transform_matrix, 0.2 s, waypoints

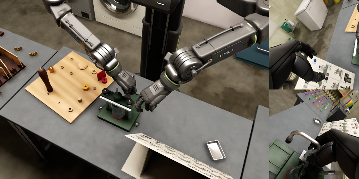R 448 69 182, 0 0 -100, 0 100 0, 13, tips 12 24 104, 22 49 106, 6 51 105, -9 36 47, -18 35 43. L 558 205 321, 0 0 -100, -76 64 0, 50, tips 12 -8 104, 20 -70 106, 5 -71 105, -8 -34 56, -18 -33 50. Base. Camera 964 340 985, -53 -25 -81, -45 89 2
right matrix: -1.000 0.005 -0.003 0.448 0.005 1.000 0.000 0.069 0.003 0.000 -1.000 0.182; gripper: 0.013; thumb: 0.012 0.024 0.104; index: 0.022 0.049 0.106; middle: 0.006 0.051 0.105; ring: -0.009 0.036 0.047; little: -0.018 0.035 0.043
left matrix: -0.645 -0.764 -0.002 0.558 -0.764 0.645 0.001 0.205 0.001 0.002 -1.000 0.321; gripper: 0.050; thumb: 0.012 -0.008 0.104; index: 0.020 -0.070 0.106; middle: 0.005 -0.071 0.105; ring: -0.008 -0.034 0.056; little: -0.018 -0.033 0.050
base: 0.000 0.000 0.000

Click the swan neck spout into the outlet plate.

right matrix: -0.994 0.083 -0.065 0.448 0.083 0.997 0.003 0.069 0.066 -0.002 -0.998 0.180; gripper: 0.000; thumb: 0.016 0.049 0.094; index: 0.017 0.036 0.100; middle: 0.005 0.041 0.100
left matrix: -0.645 -0.764 -0.002 0.558 -0.764 0.645 0.002 0.205 0.000 0.003 -1.000 0.321; thumb: 0.013 -0.008 0.104; little: -0.017 -0.032 0.049
